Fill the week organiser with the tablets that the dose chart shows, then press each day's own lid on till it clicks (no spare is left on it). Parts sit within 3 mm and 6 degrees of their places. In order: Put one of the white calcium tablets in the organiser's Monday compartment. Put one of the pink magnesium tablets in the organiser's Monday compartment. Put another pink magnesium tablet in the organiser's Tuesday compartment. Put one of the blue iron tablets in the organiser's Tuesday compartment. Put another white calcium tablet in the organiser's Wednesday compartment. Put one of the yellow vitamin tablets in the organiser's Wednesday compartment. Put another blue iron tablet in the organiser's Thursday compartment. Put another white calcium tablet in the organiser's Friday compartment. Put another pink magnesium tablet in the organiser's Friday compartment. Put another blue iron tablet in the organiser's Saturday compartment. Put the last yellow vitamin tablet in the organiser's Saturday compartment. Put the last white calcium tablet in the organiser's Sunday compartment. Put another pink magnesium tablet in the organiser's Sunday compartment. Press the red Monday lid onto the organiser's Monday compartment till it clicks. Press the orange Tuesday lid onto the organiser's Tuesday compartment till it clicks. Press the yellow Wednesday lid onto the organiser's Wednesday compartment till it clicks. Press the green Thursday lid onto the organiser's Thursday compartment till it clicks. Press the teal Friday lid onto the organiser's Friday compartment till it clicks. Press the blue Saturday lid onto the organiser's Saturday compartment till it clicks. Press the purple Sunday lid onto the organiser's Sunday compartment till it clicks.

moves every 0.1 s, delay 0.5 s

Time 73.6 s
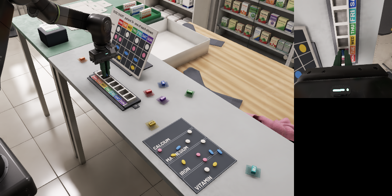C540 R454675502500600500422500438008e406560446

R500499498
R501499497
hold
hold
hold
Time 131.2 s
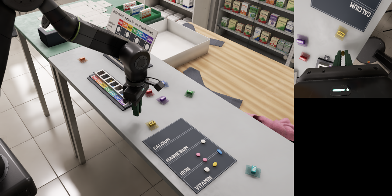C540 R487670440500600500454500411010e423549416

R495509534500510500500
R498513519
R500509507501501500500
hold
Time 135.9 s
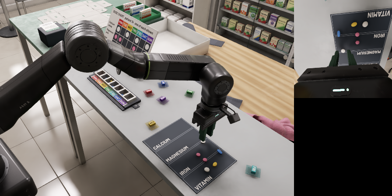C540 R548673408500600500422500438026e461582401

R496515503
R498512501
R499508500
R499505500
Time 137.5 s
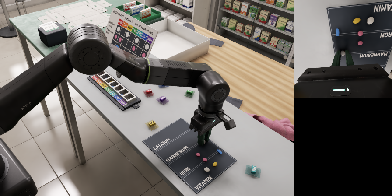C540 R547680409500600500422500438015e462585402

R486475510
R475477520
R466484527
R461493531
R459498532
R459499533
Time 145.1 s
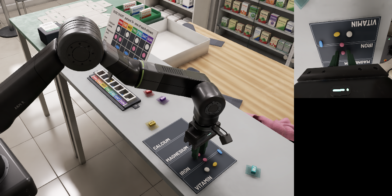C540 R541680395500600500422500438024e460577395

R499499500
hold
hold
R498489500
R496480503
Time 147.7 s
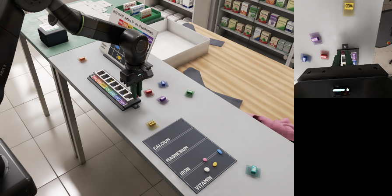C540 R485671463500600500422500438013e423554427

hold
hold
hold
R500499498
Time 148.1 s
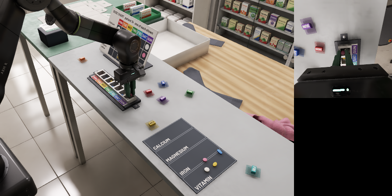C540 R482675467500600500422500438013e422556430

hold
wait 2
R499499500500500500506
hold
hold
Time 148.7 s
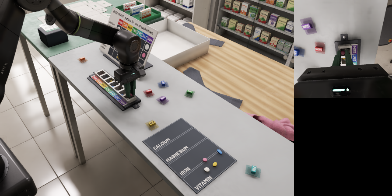C540 R482675467500600500422500438013e422556430

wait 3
R501495500500496500500
R503486501500489500500
R507482503500481500506
R511485505501473500500
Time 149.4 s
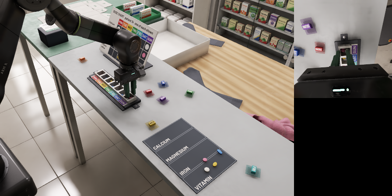C540 R482675467500600500422500438019e422556430

R514491507500469500500
R516494508500468500500
R517497509500468500500
R517499509500467500500
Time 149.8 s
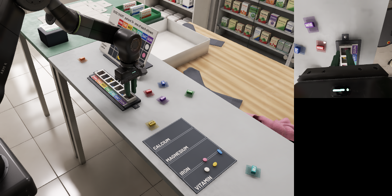C540 R483671468500600500429500429019e422555429

R517499509500467499500
R516500509501468499500
R516502509500469500500
R517505509500472500500
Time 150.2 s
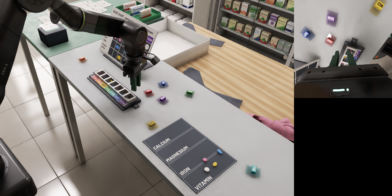C540 R490667471500600500468500405025e425558430

R513505506500480500500
R506502502500490500500
hold
hold
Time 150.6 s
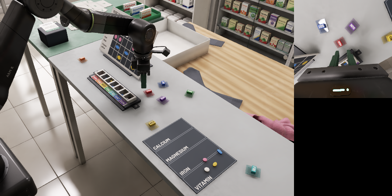C540 R497668475500600500516500401025e429564433

hold
R497509499501497500500
R496519498501493499500
R497521498500495499500
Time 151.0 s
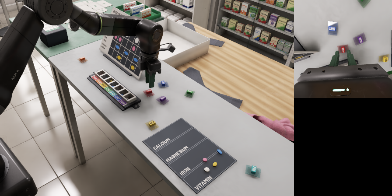C540 R502669478500600500540500408025e432567435

R498516499
R499511499
R499507499
hold
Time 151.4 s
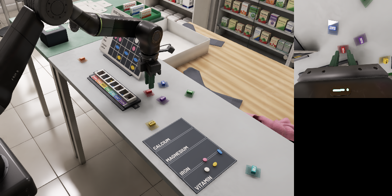C540 R501674477500600501544500410025e432568435

hold
R499499499500500500475
hold
R500500500
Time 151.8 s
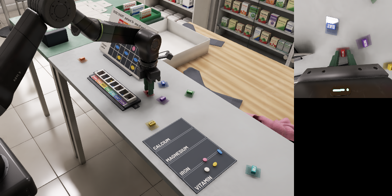C540 R501679477500600500545500411025e433571436

hold
hold
R499500499
hold
hold
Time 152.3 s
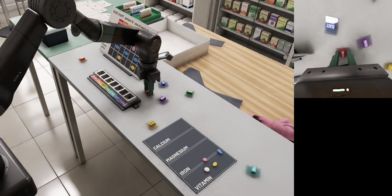C540 R501679477500600500545500411012e434571436

R499491499
R497480500500502500500
R490468505500510500500
R481464511500519500500
R468472518500527500500
R458486523500531500500
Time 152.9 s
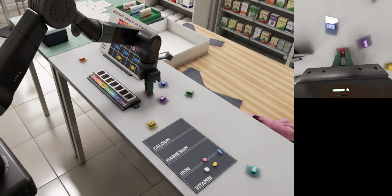C540 R501678477500600500545500411012e433570436

R454495527500533500500
R453498527500534501500
R453499527501534501500
R453500526501534500500
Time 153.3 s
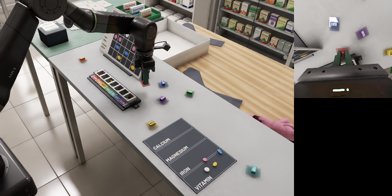C540 R493665481500600500521500402012e426562435

R452499527500534500500
R453500527500533500500
R456506525500529500500
R462512521501524500500
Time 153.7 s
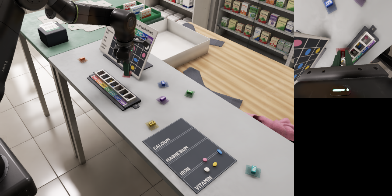C540 R473664493500600500471500404012e414558439

R476516512501515500500
R491516504
R499510500500501501500
R500503499
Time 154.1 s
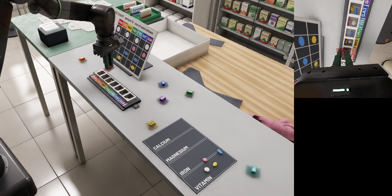C540 R453665505501600500431500428012e404557444

hold
hold
R500501498
R500503498
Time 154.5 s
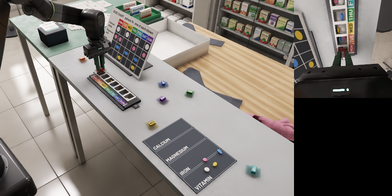C540 R447672508500600500422500438012e402559448

R500504498
R500505498
R500507499
R500508499
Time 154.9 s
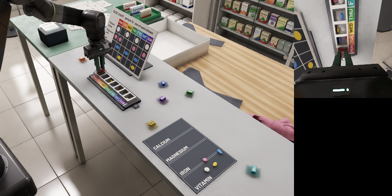C540 R447672508500600500422500438012e402559448

R500512499
R500515499
R500515499
hold
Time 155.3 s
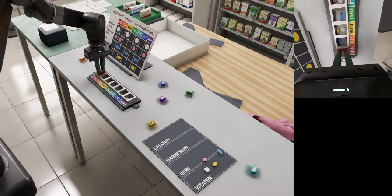C540 R447674508500600500422500438012e402560448

hold
R500508499
R500502499500500500513
R500500499
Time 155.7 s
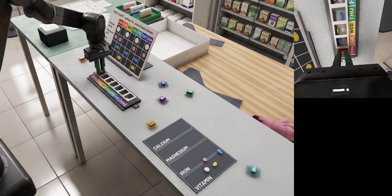C540 R447674508500600500422501438012e402561449

hold
hold
R499498498
R499491499
R498483501500498500500
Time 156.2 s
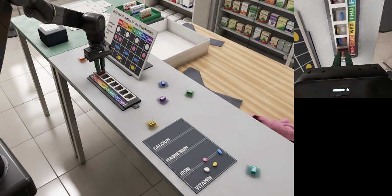C540 R447675508500600500422500437022e402560448

R492482509500489500500
R486486518500480500500
R482492523500473500500
R482497523500469500500
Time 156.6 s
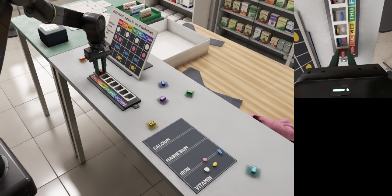C540 R447673508500600500422500438025e402560448

R482499523500468500500
R482499523500469500500
R482499522500469500500
R482500522500468500500
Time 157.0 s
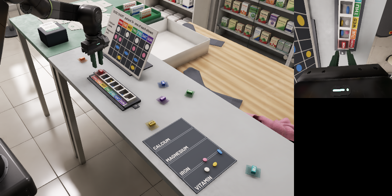C540 R442667515500600500441500419025e398559449

R483499523500468500500
R483499523501468500500
R483499522501468500500
R482500522500469500500
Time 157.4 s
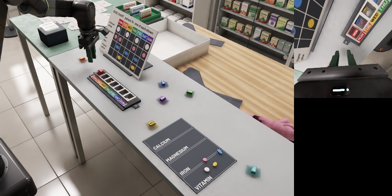C540 R434667525500600500484500401025e394563454

R483503523500474500500
R484506521500480500500
R490504512500489500500
hold
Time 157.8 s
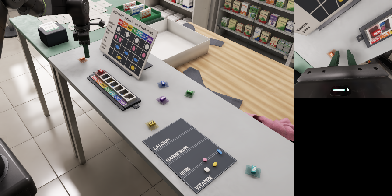C540 R426667535501600500532500405025e390568460

R500498499501499501500
hold
hold
R498509498500497500500
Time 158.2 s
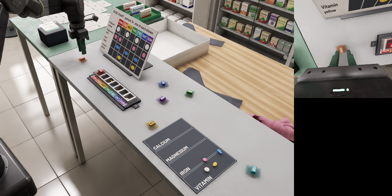C540 R420670544501600500559499419025e387574465

R496519497500495500500
R497521498500496500500
R499516499
R500511498
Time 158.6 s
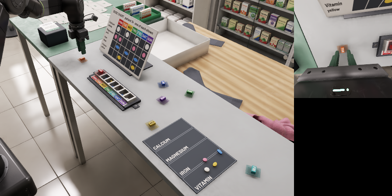C540 R420669544500600500560500420025e387574465

R500506498
R500502499
R500500499
hold
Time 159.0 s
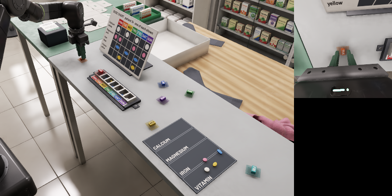C540 R419677544500600500564500423025e387577467

R500499498500500500475
hold
R500499499
hold
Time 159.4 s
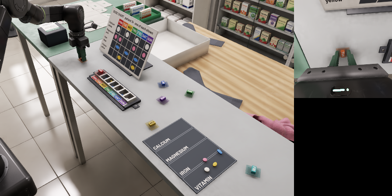C540 R419679544500600500564500423025e387578467

hold
hold
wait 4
R500490498
R501479497500497500500
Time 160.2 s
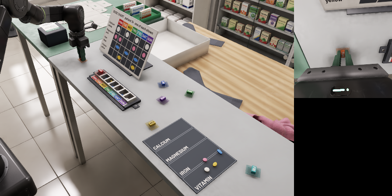C540 R419679544500600500564500423012e387578467

R506468491500487500500
R512464483500476500500
R520473474500469500500
R525486467500465500500
R528495463500464500500
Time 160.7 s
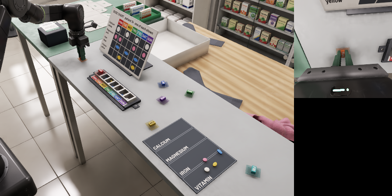C540 R419676543500600500565500424012e387576466

R528497462500464499500
R527499463500464499500
R527499463500464500500
R528499463499464500500
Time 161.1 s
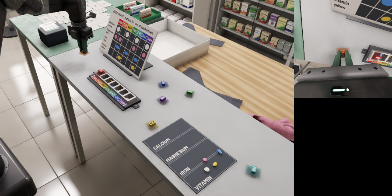C540 R427665534500600500591500458012e391566458

R528500463500464500500
R527505464500466500500
R525511466500470499500
R516516478500481499500
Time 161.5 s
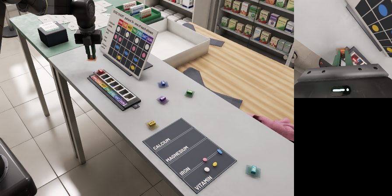C540 R439664518500600501599500511012e396559450

R506517490
R501511498
R500503499500500500500
hold
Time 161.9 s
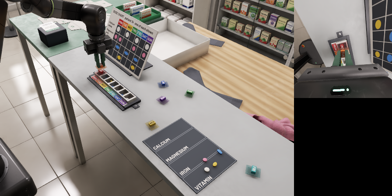C540 R451667503500600500582500557012e403556443

hold
R499501500
R499504500500499500500
R499505499
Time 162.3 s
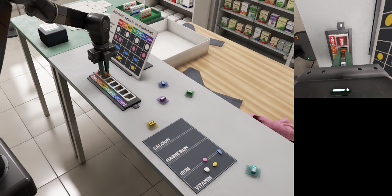C540 R452672501500600500579500562012e405557444

R500505499
R500506499
R500508499
R500512499
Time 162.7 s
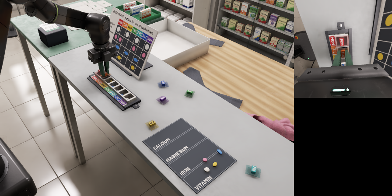C540 R452673501500600500578500562012e405558444

R500515499
R500516499
hold
hold
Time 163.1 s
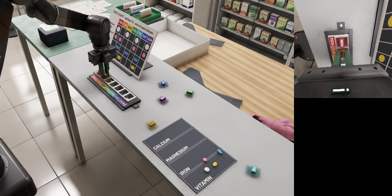C540 R452674501500600501578499563012e405558445

R500508499
R500502499499500500513
R500501499
R500501499500500500500
hold
